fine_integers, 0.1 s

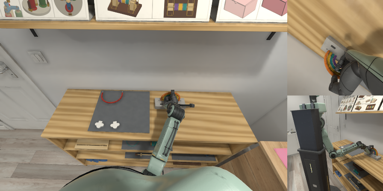R 430 -577 119, 75 -66 6, 5 -4 -100, 7, tips 23 38 129, 24 75 131, 8 52 89, -13 49 80. Base. Head -40 49. Camera 90 -50 789, 50 -41 -76, -64 -77 0
42951,-57716,11912,-7471,16572,-17551,678,2261,3780,12913,2388,7500,13061,828,5236,8903,-1338,4859,7972,0,0,0,-6897,8604

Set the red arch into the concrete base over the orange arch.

42477,-57207,11896,-7470,16571,-17551,717,2251,3795,12912,2387,7416,13052,827,5242,8855,-1336,4860,7986,-1,1,-2,-6889,8603
